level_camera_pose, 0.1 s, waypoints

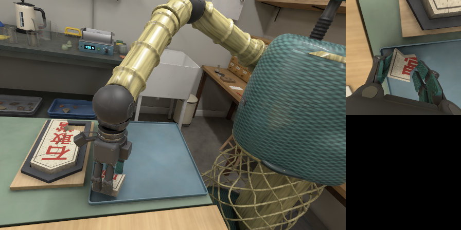R -89 443 375, -1 100 0, 15 0 99, 60. Camera 1306, 10 49 87, 98 -21 0
R478611344499600500515500599060

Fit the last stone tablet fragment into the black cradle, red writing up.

R478601346499600500515500599047
